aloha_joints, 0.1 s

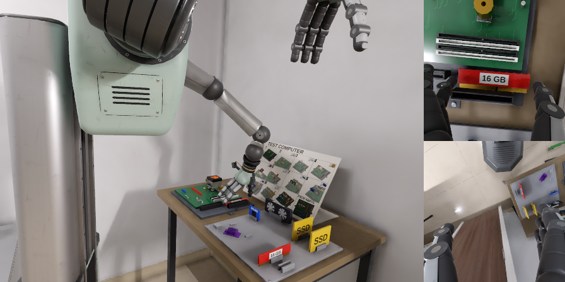R joints 157 32 -116 120 -74 54 83, 385 -142 574, 0 0 -100, 0 100 0, 126, tips 0 -75 145, 23 74 147, 0 74 147, -23 74 147. L joints 75 50 -117 79 -66 -13 -37, 451 473 39, -14 29 -95, 93 36 -3, 122, tips 0 72 146, 23 -93 137, 0 -67 148, -23 -92 137. Torso joints 904. Base. Camera 91 -561 482, 21 96 -18, 98 -20 5
[1.310, 0.880, -2.036, 1.379, -1.160, -0.226, -0.644, 0.96, 0.000, 0.072, 0.146, 0.023, -0.093, 0.137, 0.000, -0.067, 0.148, -0.023, -0.092, 0.137, 2.742, 0.550, -2.018, 2.089, -1.296, 0.950, 1.443, 1.00, 0.000, -0.075, 0.145, 0.023, 0.074, 0.147, 0.000, 0.074, 0.147, -0.023, 0.074, 0.147, 0.904, 0.000, 0.000, 0.000]

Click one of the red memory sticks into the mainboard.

[1.315, 0.887, -2.031, 1.391, -1.161, -0.225, -0.641, 0.96, 0.000, 0.070, 0.145, 0.023, -0.103, 0.129, 0.000, -0.067, 0.147, -0.023, -0.102, 0.129, 2.741, 0.550, -2.019, 2.088, -1.296, 0.949, 1.443, 1.00, 0.000, -0.075, 0.145, 0.023, 0.074, 0.147, 0.000, 0.074, 0.147, -0.023, 0.074, 0.147, 0.904, 0.000, 0.000, 0.000]
